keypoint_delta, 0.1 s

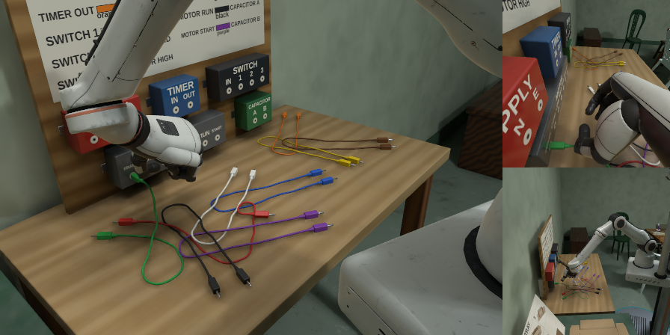R -195 421 777, -25 87 43, 87 1 50, 10, tips 24 44 154, 25 89 156, 9 62 105, -14 57 94, -30 55 85. Base. Camera 497, -2 48 88, 100 4 0

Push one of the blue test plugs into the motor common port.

R520500506521500514517500502t500501501i500500500m500500500r500500500l500500499 B500500500
